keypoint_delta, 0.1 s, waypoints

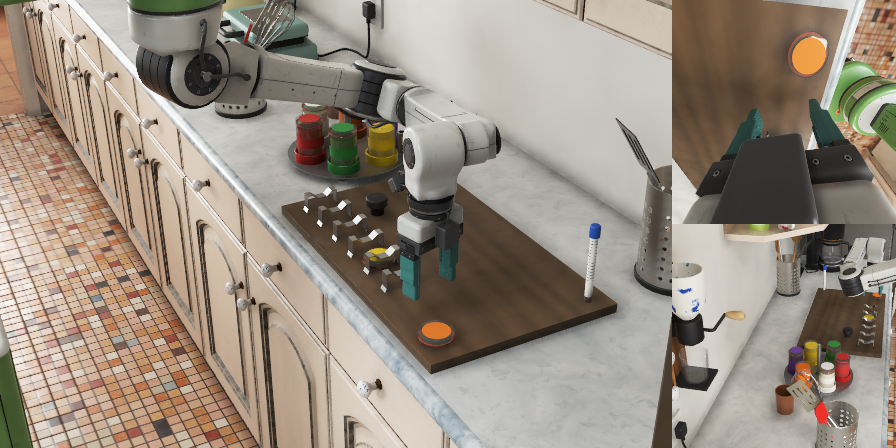R 118 851 1331, 0 100 0, -76 0 -65, 69. Base. Camera 1824, -2 49 87, 100 3 0

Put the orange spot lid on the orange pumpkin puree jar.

R498507473500499501501500500 B500500500
